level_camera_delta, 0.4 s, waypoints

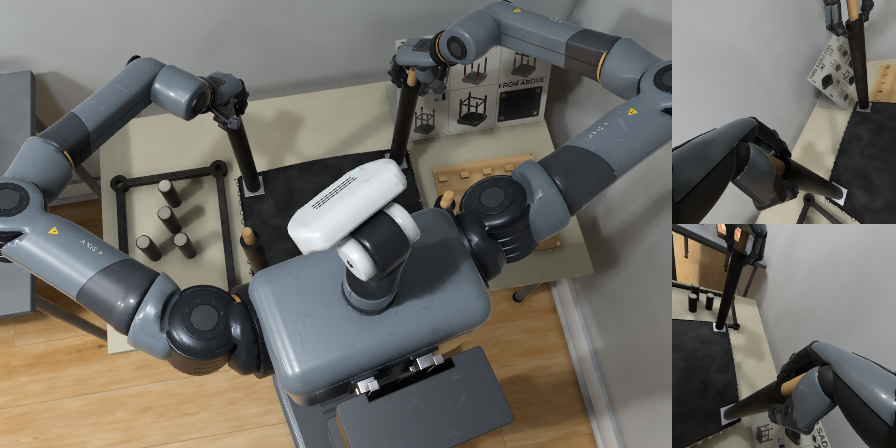R 153 1087 701, 9 99 -5, -79 11 60, 30, tips 17 24 123, 26 71 125, 6 69 124, -14 64 121. L -210 1087 627, -3 100 -9, -35 -9 -93, 30, tips 16 -24 123, 26 -69 125, 6 -71 124, -14 -64 121. Base. Camera 1550, 0 94 34, 100 0 0

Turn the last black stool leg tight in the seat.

R499500498497477500503t500498500i500501500m500501500r499501500 L500500500500474500503t500502500i500498500m500499500r500499500 B500500500
